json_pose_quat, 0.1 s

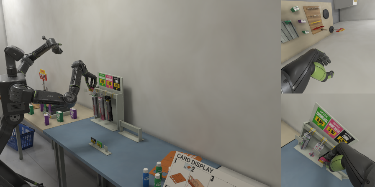R 567 -36 370, 3 5 -100, 94 34 5, 3, tips 15 36 125, 21 53 126, 4 54 125, -12 53 122, -28 49 109. L 458 533 647, 71 69 15, 30 -48 83, 28, tips 15 -25 124, 21 -68 125, 4 -68 125, -13 -69 121, -27 -70 110. Base. Camera -7 -2064 863, 43 86 -26, 89 -45 -1
{"right": {"position": [0.567, -0.036, 0.370], "rotation": [0.000, -0.575, -0.817, -0.030], "gripper": 0.003, "thumb": [0.015, 0.036, 0.125], "index": [0.021, 0.053, 0.126], "middle": [0.004, 0.054, 0.125], "ring": [-0.012, 0.053, 0.122], "little": [-0.028, 0.049, 0.109]}, "left": {"position": [0.458, 0.533, 0.647], "rotation": [0.082, 0.416, 0.504, 0.752], "gripper": 0.028, "thumb": [0.015, -0.025, 0.124], "index": [0.021, -0.068, 0.125], "middle": [0.004, -0.068, 0.125], "ring": [-0.013, -0.069, 0.121], "little": [-0.027, -0.070, 0.110]}, "base": [0.000, 0.000, 0.000]}

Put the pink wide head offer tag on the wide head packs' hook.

{"right": {"position": [0.573, 0.006, 0.376], "rotation": [-0.001, -0.599, -0.801, -0.017], "gripper": 0.000, "thumb": [0.016, 0.050, 0.120], "index": [0.020, 0.043, 0.123], "middle": [0.004, 0.052, 0.124], "ring": [-0.012, 0.051, 0.121]}, "left": {"index": [0.021, -0.069, 0.125], "little": [-0.027, -0.071, 0.110]}}
